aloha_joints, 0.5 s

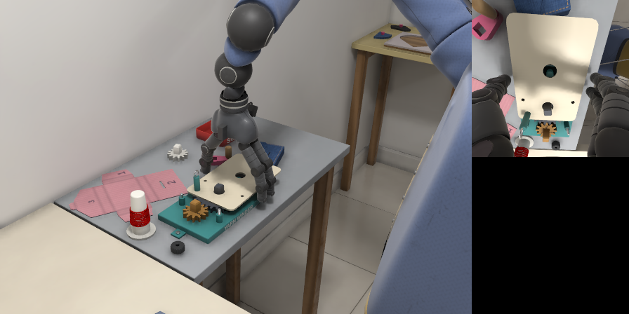R joints 128 16 -115 127 -60 22 19, 546 13 44, 0 -3 -100, -100 2 0, 149, tips 0 -87 176, 15 85 178, -15 84 178. Torso joints 443. Camera -22 822 653, 50 -71 -49, -82 -58 1
[2.239, 0.287, -2.012, 2.221, -1.043, 0.380, 0.334, 0.98, 0.000, -0.087, 0.176, 0.015, 0.085, 0.178, -0.015, 0.084, 0.178, 0.443]

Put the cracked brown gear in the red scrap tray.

[2.266, 0.297, -1.991, 2.215, -1.057, 0.421, 0.329, 0.97, 0.000, -0.087, 0.176, 0.015, 0.085, 0.178, -0.015, 0.084, 0.178, 0.443]
